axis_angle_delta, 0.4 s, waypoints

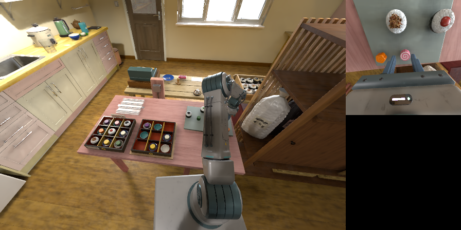R 575 -289 871, -1 1 -100, 97 -23 -1, 42. Base. Camera 2 145 1570, 66 -3 -75, -5 -100 0

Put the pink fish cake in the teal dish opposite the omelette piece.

position: 0.3 -0.7 -1.1; rotation: -0.65 -0.76 -0.07 0.4
base: 0.0 0.0 0.0
